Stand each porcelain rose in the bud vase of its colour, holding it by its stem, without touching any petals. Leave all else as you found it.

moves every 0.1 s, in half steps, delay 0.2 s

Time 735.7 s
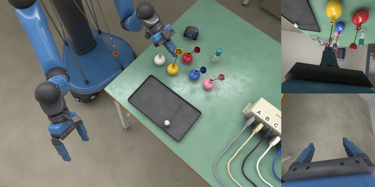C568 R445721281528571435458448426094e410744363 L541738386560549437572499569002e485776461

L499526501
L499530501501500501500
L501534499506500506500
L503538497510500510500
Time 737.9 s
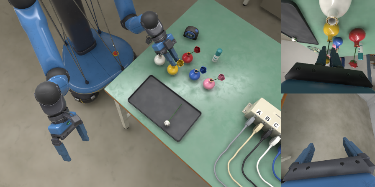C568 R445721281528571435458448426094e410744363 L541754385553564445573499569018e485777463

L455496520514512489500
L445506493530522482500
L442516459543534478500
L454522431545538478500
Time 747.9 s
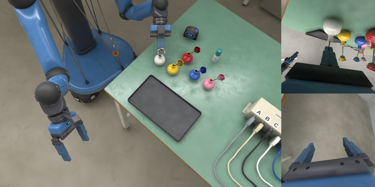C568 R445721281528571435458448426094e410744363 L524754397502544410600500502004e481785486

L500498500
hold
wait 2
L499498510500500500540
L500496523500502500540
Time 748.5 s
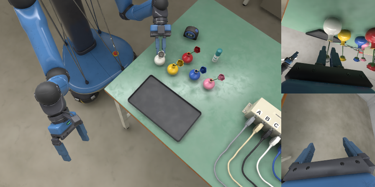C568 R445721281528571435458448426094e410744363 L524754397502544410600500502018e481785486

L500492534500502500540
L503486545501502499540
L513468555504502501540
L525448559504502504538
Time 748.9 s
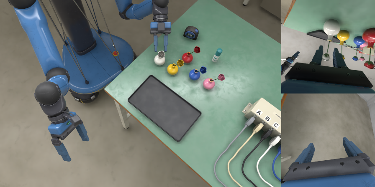C568 R445721281528571435458448426094e410744363 L524753401501544410600500501042e481785488

L535442547501500504500
L539446531499498501500
L531458523499498499500
L520470517497498497500
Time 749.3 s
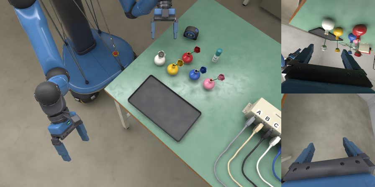C568 R445721281528571435458448426094e410744363 L529743413500546411600502500094e491783487

L508484509
L503494503
hold
hold
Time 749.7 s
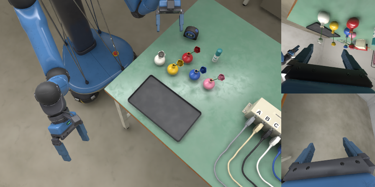C568 R445721281528571435458448426094e410744363 L534736417501544410600501502094e498780486

hold
hold
hold
hold
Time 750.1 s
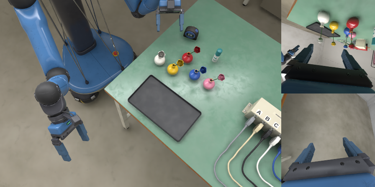C568 R445721281528571435458448426094e410744363 L534736417501544410600501502094e498780486

hold
hold
hold
hold
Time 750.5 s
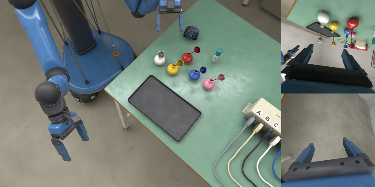C568 R445721281528571435458448426094e410744363 L534736417501544410600501502094e498780486

done
